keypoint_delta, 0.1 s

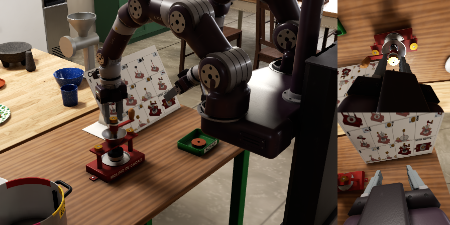R 22 739 1609, -57 70 43, 61 0 80, 70. L -186 730 1389, 1 100 0, -88 1 -48, 36. Base. Camera 1786, 0 45 89, 100 0 0

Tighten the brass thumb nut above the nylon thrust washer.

R500500500 L500500500518500512484501486 B500500500
